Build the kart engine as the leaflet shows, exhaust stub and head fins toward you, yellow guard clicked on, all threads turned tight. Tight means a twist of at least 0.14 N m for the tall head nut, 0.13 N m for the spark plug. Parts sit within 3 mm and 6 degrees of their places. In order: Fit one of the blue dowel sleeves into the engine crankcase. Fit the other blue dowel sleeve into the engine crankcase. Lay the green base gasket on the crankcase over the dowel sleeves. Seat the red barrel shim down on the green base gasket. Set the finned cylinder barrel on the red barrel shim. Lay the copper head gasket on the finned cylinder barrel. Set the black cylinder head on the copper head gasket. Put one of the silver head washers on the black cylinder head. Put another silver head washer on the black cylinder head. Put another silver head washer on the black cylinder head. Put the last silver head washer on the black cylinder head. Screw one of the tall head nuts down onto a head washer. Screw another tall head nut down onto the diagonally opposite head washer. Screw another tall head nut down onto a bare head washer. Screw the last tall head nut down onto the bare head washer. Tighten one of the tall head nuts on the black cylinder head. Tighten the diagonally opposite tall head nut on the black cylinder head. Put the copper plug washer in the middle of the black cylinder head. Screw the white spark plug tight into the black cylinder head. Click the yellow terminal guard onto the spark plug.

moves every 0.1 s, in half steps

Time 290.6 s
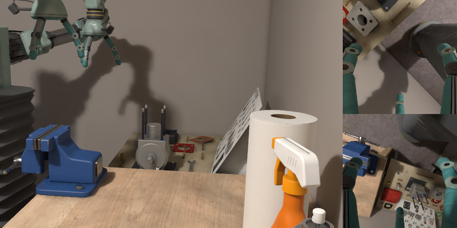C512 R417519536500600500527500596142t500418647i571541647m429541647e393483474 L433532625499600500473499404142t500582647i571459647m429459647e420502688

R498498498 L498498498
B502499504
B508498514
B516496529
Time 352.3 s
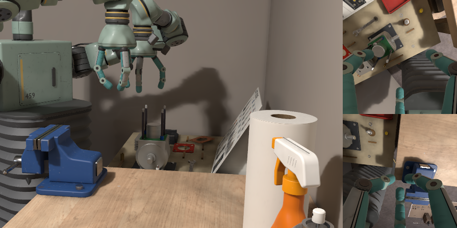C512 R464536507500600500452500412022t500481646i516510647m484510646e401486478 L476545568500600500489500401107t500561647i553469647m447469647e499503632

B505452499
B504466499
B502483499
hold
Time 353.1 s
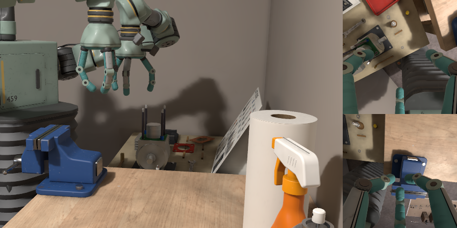C512 R458536497500600500452500412022t500481646i516510647m484510646e394486466 L470545557500600500489500401107t500561647i553469647m447469647e492504620

hold
hold
hold
hold
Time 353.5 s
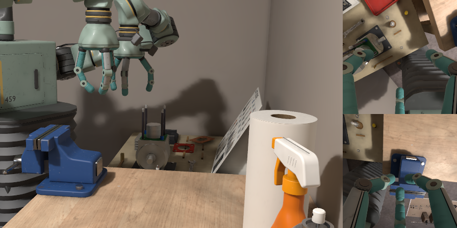C512 R457536495500600500452500412022t500481646i516510647m484510646e394486465 L470545556500600500489500401107t500561647i553469647m447469647e492504620

hold
hold
hold
L504498520500496500500t500494500i495503500m505503500
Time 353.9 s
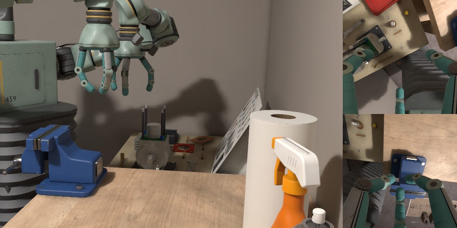C512 R457536495500600500452500412022t500481646i516510647m484510646e394486465 L470545556500600500489500401107t500561647i553469647m447469647e492504620

L513498542500494500500t500488500i490506500m510506500
L526498580500488500500i490506500m510506500
L536496607500484500500t500493500i490506500m510506500
L545496631500480500500t500497500i490506500m510506500
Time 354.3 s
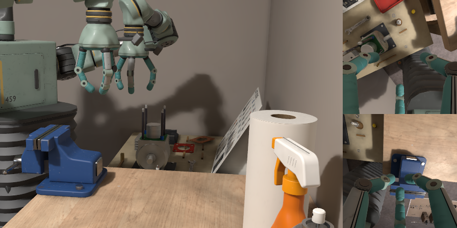C512 R457536495500600500452500412022t500481646i516510647m484510646e394486465 L473545565500600500494500400083t500549647i542475647m457475647e491505630

L550498645500478500500t500497500i490506500m510506500
L552498652500476500500t500491500i490506500m511506500
L552502654502476500500t500488500i489506500m511506500
L552508654502476500500t500488500i489506500m511506500
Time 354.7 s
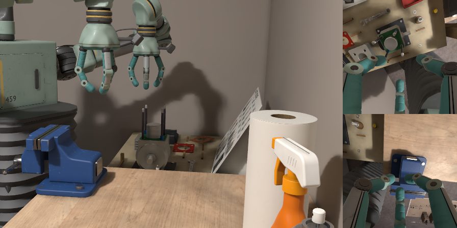C512 R457536496500600500452500412022t500481646i516510647m484510646e394486465 L482545588500600499507499400058t500541647i530482647m470482647e485509655

L552518652504476499500t500487500i491505500m506504500
L551532648504474499500t500488500i495503500m505503500
L550548645503474497500t500497499i497502499m504503499
L549564639503474497500t500495498i492505497m510506497
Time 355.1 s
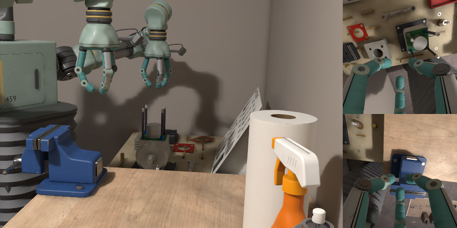C512 R457536496500600500452500412022t500481646i516510647m484510646e394486465 L490550612500600500520500402037t500527647i522487647m477487647e474518674

L548578633505474497500t500497499i498502499m502501499
L544590625505474497500t500494499i495503498m504502498
L540602618507474496500t500492498i493504497m506503497
L539610612507476496500t500501501i501499501m499499501
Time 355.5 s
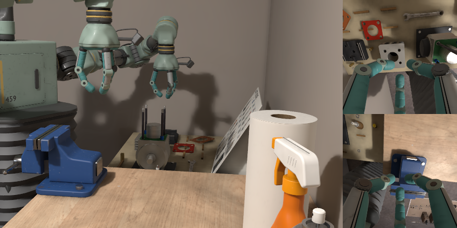C512 R457536496500600500452500412022t500481646i516510647m484510646e394486465 L498563632501600502534502406023t500521645i516491644m484491644e463531686

L536616607509476496500t500503502i505497503m495497503
L535616605507476496500t500504502i507496503m494497503e444556535
L535618603507476496500i504498501e447554530
L535618603507476496500e458544522
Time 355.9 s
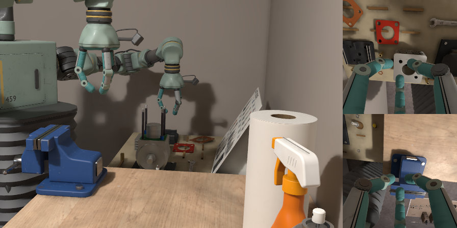C512 R457536496500600500452500412022t500481646i516510647m484510646e394486465 L504582649502600507546505411032t500524647i521488647m479488647e454540692

L535618601507476496500e463530518
L530618592508478498500e472514514
L525614578506478499500e487502507
L516598554503482497500e497492503
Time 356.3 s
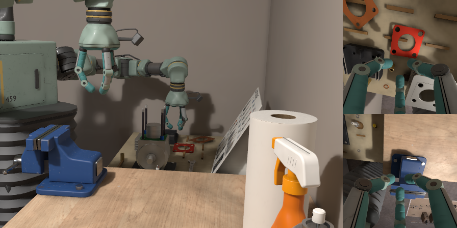C512 R457536496500600500452500412022t500481646i516510647m484510646e394486465 L509601664501599511556508418033t500524647i521488647m479488647e449544695

L509578531502486498500
L503546514502492498500
L499522504
hold
